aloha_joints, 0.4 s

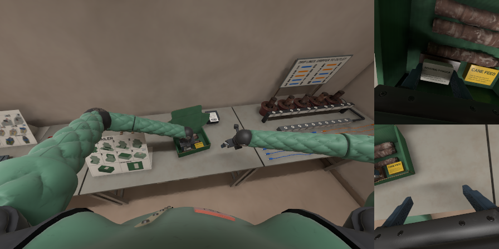R joints 59 64 -99 127 33 -64 63, 574 -293 209, 37 0 -93, 24 -97 9, 110. L joints 64 24 -110 93 61 -63 99, 637 1 44, 1 0 -100, 31 -95 0, 58. Torso joints 944. Base. Head 0 50. Camera 141 -3 939, 64 0 -77, 0 -100 0
[1.118, 0.414, -1.923, 1.621, 1.056, -1.097, 1.724, 0.53, 1.036, 1.125, -1.721, 2.216, 0.576, -1.120, 1.106, 1.00, 0.944, 0.000, 0.000, 0.000, 0.004, 0.871]

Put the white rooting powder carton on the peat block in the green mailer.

[1.111, 0.409, -1.923, 1.607, 1.057, -1.095, 1.717, 0.67, 1.037, 1.125, -1.721, 2.215, 0.576, -1.120, 1.106, 1.00, 0.944, 0.000, 0.000, 0.000, 0.005, 0.871]
